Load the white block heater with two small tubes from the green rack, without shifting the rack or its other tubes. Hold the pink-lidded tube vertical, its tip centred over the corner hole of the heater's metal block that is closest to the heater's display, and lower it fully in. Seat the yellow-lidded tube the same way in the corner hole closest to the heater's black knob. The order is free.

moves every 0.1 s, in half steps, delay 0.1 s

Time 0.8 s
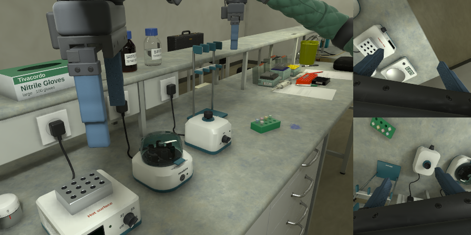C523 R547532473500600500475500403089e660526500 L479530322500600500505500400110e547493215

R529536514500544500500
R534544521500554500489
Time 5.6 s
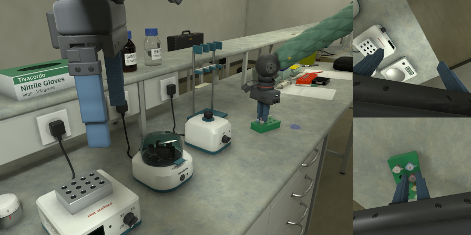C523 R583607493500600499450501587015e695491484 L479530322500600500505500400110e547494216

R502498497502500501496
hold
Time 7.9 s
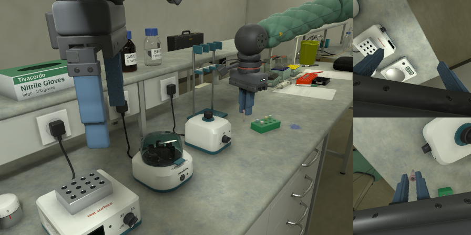C523 R550577438501600501450500587015e662500493 L479530322500600500505500400110e547493216

R471492456e428550514
R468492457e430498494
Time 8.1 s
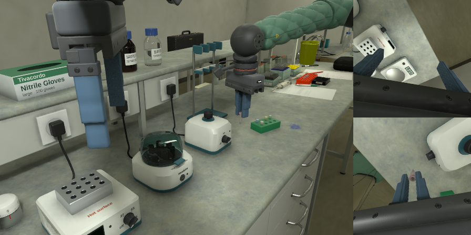C523 R546577433500600500450500587015e656506495 L479530322500600500505500400110e547493216

R465492454e433440472
R463492453e431404455
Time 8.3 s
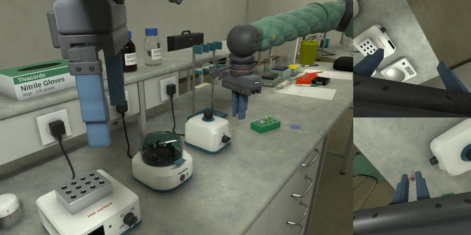C523 R543576429500600500450500587015e650508495 L479530322500600500505500400110e547493215

R464492452e433412453
R456490446e421428453
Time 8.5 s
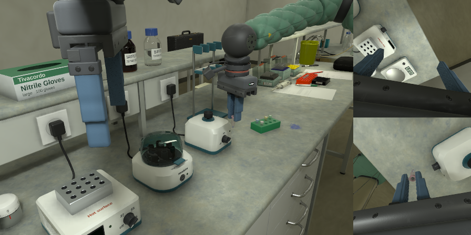C523 R539576425501600501450500587015e644498491 L479530322500600500505500400110e547493215

R442490438e403436447
R430490431
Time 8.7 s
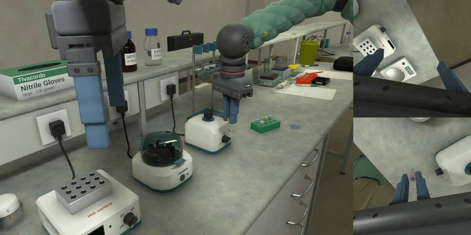C523 R534575419500600501450500587015e638490486 L479530321500600500505500400110e547493215

R421490422
R416488419
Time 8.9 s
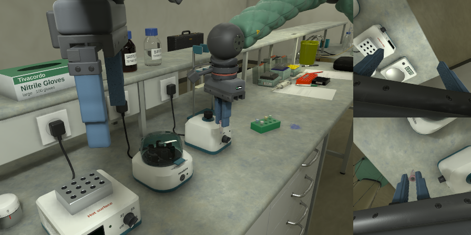C523 R527574413501600501450500587015e628483480 L479530322500600500505500400110e547493216

R415488421e385470428
R411486423e385486431
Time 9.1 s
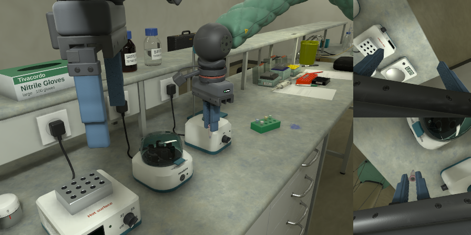C523 R518574405501600500450500587015e617477473 L479530322500600500505500400110e547493216

R410488430e391490430
R409488431e392490423
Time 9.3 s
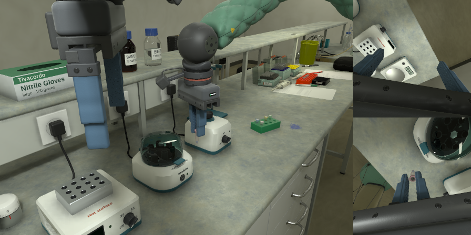C523 R509573397501600501450500587015e607475466 L479530321500600500505500400110e547493216

R406488432e391508430
R404488435e390538446
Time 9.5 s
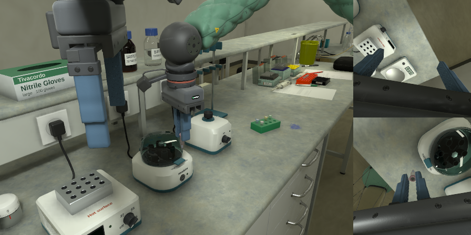C523 R499572390501600500450500587015e597473458 L479530322500600500505500400110e547493216

R403488440e396542447
R402488441e399542439
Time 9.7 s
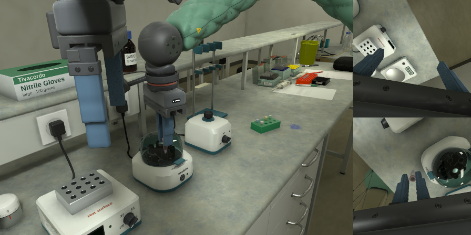C523 R489571383501600500450500587015e587475453 L479530322500600500505500400110e547493216

R402486441e401546436
R399488442e402544427
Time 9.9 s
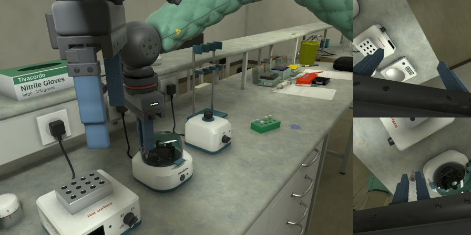C523 R479570377501600500450500587015e579478448 L479530322500600500505500400110e547493216

R397490445e406534413
R402494449e412544419
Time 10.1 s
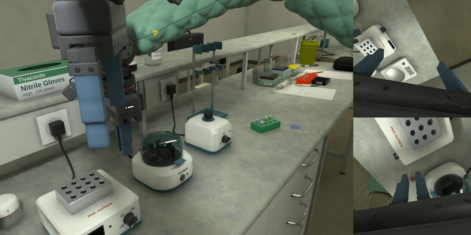C523 R468570371501600500450500587015e570482441 L479530322500600500505500400110e547493216

R412500452e411580442
R424510460e415614466
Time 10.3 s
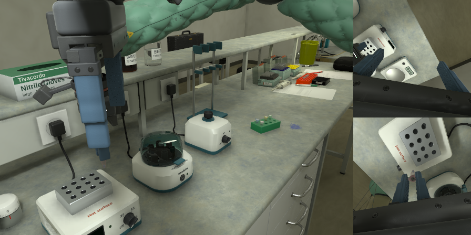C523 R458569366501600500450500587015e562485434 L479530322500600500505500400110e547493216

R447520476e432612481
R466528486e447592483
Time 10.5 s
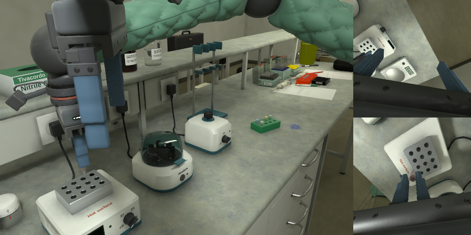C523 R449570361501600500450500587015e555494431 L479530321500600500505500400110e547493216

R485518493e466558486
Re479532485
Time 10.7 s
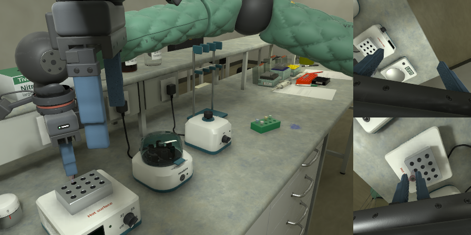C523 R445574360501600500450500587015e551503431 L479531322500600500505500400110e547493216

hold
R504494498500502500500
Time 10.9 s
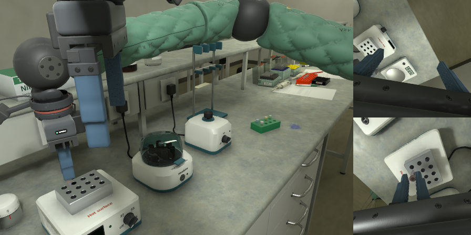C523 R444575360500600500450500587015e550505431 L479530322500600500505500400110e547493216

hold
hold
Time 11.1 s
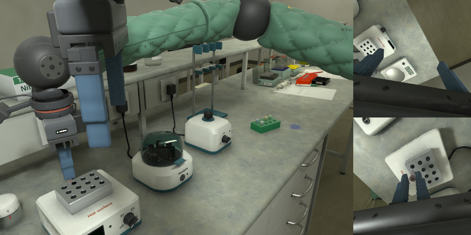C523 R444574359500600500451500587015e550505431 L479530322500600500505500400110e547493215

hold
hold
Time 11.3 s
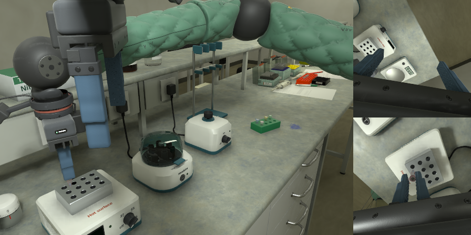C523 R444575359500600500451500587015e550505431 L479530322500600500505500400110e547493216

hold
R506494499
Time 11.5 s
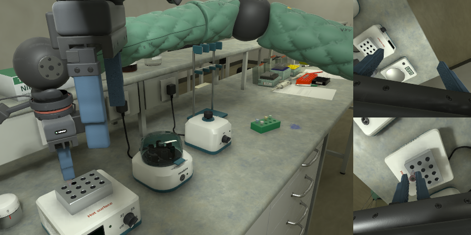C523 R444575360500600500451500587015e550505431 L479530322500600500505500400110e547493216

hold
hold
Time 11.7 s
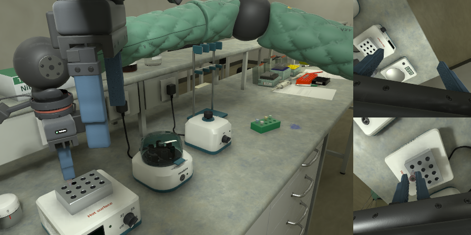C523 R444575360500600500451500587015e550505431 L479530322500600500505500400110e547493216

hold
R504500498 L503500499
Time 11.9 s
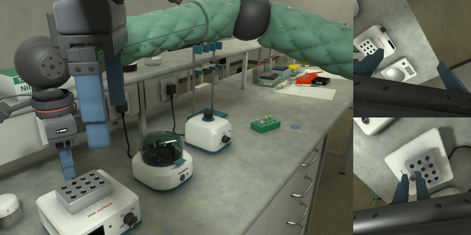C523 R445575360500600500451500587015e550505431 L479530322500600500505500400110e547493216

R504510498e485528483 L504510498e492526514
R504524498e485542483 L504524498e492540514
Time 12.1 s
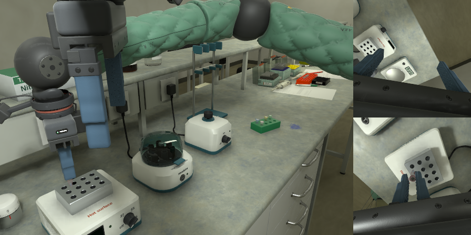C523 R445575360500600500451500587015e550505431 L479531322500600500505500400110e547493216

R501530498e485548483 L502530497e492548514
R501518498e485536483 L501520498e492536514
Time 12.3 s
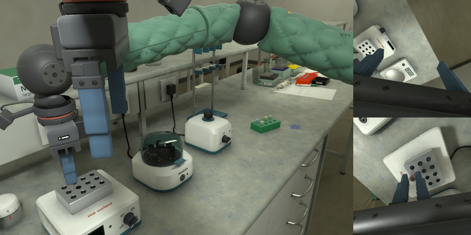C523 R445579360500600500451500587015e550508431 L479534322500600500505500400110e547496216

hold
hold
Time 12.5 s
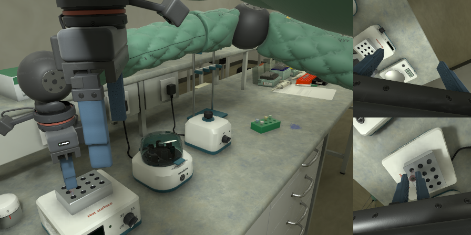C523 R444581360500600500451500587015e550510431 L479536322500600500505500400110e547498216

hold
hold
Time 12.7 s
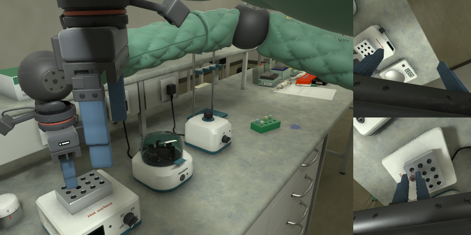C523 R445580360500600500451500587015e550510431 L479536322500600500505500400110e547498216

hold
R500508496
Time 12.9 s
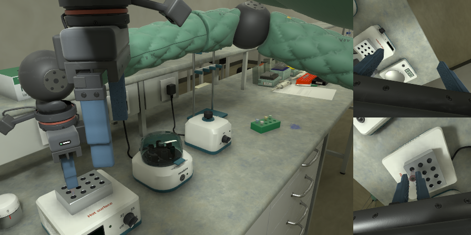C523 R445580360500600500451500587015e550510431 L479536322500600500505500400110e547498216

R501518494
R503524495
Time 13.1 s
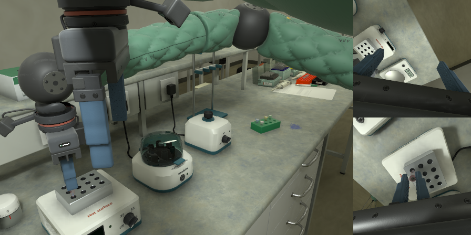C523 R445582359500600500451500587015e550511431 L479536322500600500505500400110e547498216

R504522498
R504518500
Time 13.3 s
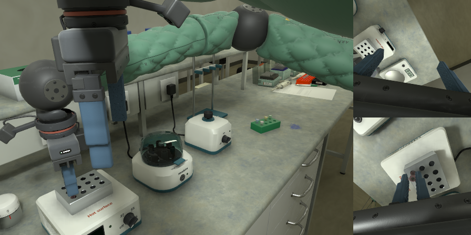C523 R445585359500600500451500587015e549512431 L479536322500600500505500400110e547498216

R504512500e486512484
R504506500
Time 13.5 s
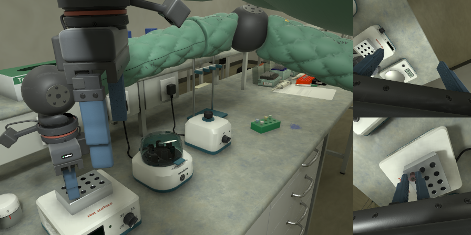C523 R445587359500600500451500587015e549512431 L479536322500600500505500400110e547498216

R504500498
hold
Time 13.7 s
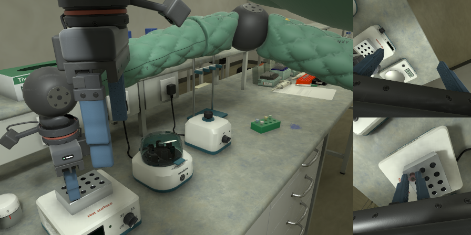C523 R445587359500600500451500587015e549511431 L479536322500600500505500400110e547498216

hold
R503498499
hold
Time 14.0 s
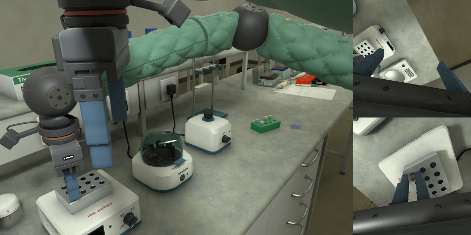C523 R445587359500600500451500587015e549511431 L479536322500600500505500400110e547498216

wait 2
R503498499502500501512
hold
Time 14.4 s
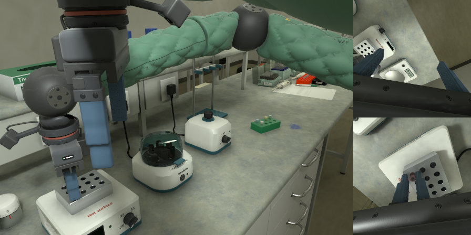C523 R445587359500600500451500587015e549511431 L479536322500600500505500400110e547498216

R503498499500500500500
hold
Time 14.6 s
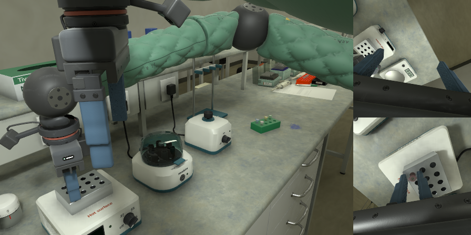C523 R445587359500600500451500587027e549511431 L479536322500600500505500400110e547498216

R502492497
R504474498
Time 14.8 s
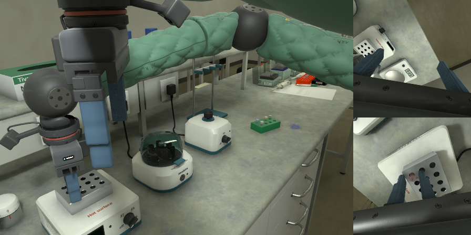C523 R445587360500600500451500587027e549512431 L479536322500600500505500400110e547498216

R507452497e492500486
R535444512e510494514
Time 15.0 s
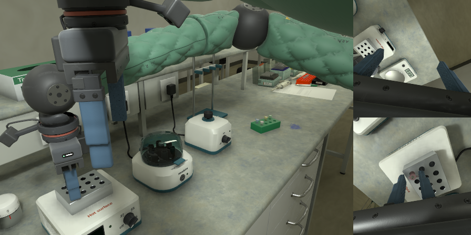C523 R445585360500600500451500587027e550511431 L479536322500600500505500400110e547498216

R570450532e532490546
R596464550e551488569
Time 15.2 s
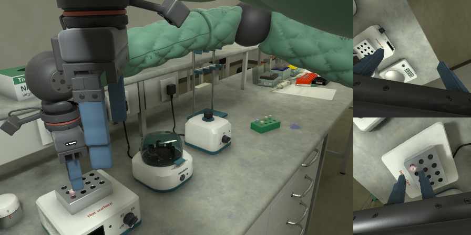C523 R449579361500600500451500587027e552509433 L479536322500600500505500400110e547498216

R606482552e555498574
R608494553e562484567
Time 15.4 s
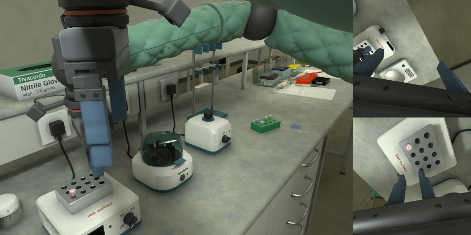C523 R459576367500600500451500587027e558506441 L479536322500600500505500400110e547498216

R608500551e566478560
R608500553e567490563 L500498496
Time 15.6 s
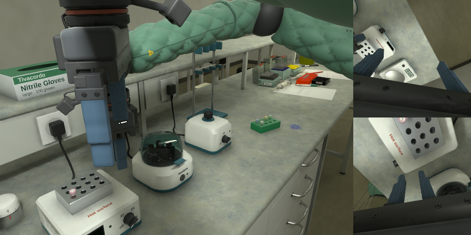C523 R470576372499600500451500587027e566505450 L479536322500600500505500400110e547498216

R605502554e565514569
R604502560e568524573
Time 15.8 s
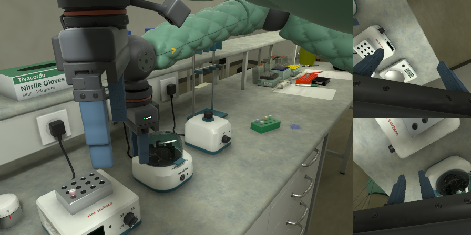C523 R481577378499600500451500587027e575502457 L479536322500600500505500400110e547499216

R603504562e568530568
R604504565e576536571
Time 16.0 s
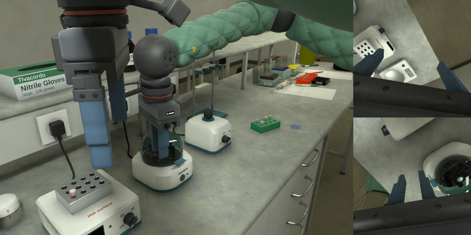C523 R491577384499600500451500587027e583504466 L479536322500600500505500400110e547499216

R601504565e576542566
R598502566e579548563
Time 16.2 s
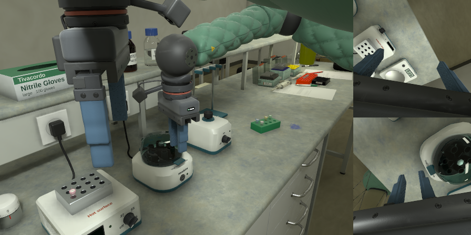C523 R501578391499600499451500587027e593508474 L479536322500600500505500400110e547499216

R598502570e584554562
R595502574e588564559
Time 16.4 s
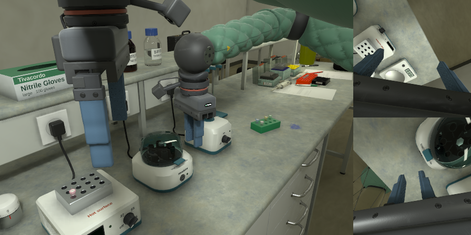C523 R511578398499600500451500587027e602512481 L479536322500600500505500400110e547499215

R592502576e591578559
R589504577
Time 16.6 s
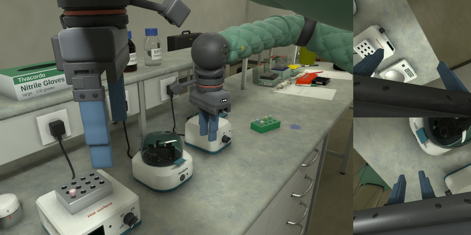C523 R520579405499600499451500587027e613519488 L479536322500600500505500400110e547499215

R590504582
R587502583
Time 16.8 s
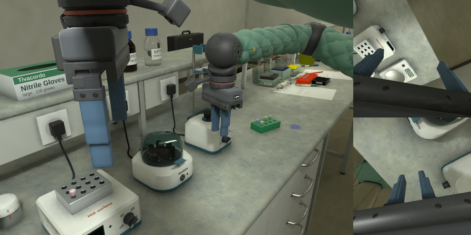C523 R529580413499600499451500587027e623528494 L479536322500600500505500400110e547499215

R586502584
R581502586
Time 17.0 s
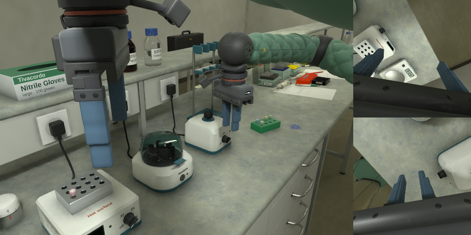C523 R538580422499600499451500587027e634540499 L479536322500600500505500400110e547499215

R578502586
R577502593e585614504
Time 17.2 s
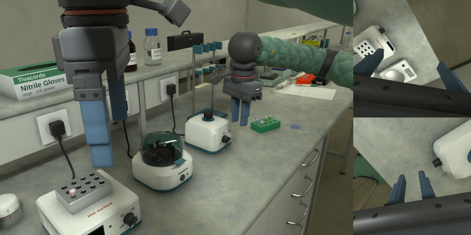C523 R546581431499600499451500587027e644553501 L479536322500600500505500400110e547499215

R574502593e582604497
R566502583e565582491
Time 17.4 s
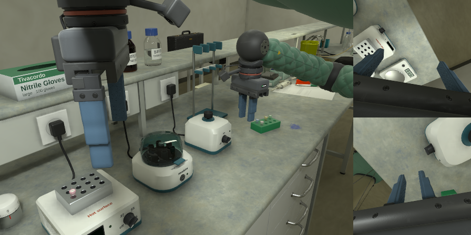C523 R553581441499600499451500587027e653566502 L479536322500600500505500400110e547499215

R554502572e553560491
R545498564e554528493
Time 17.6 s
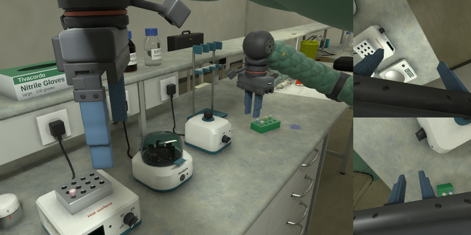C523 R560582449500600499451500587027e661576501 L479536322500600500505500400110e547499215

R544498565e560510495 L502498497
R548500570e570498494
